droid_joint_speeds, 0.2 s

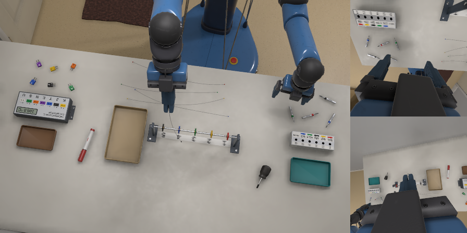R joints -13 64 65 3 -96 6, 790 -36 1300, 51 17 -84, 18 -98 -9, 3. L joints 15 20 91 0 -111 -15, 535 335 974, 0 0 -100, 0 -100 0, 94. Torso joints 783. Camera 1125 58 2278, -30 -7 -95, -26 97 1

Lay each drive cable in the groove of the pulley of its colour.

[0.12, 0.32, -0.66, 0.08, 0.20, -0.10, 0.95, 0.00, 0.00, 0.00, 0.00, 0.00, 0.00, 0.00, 0.000]
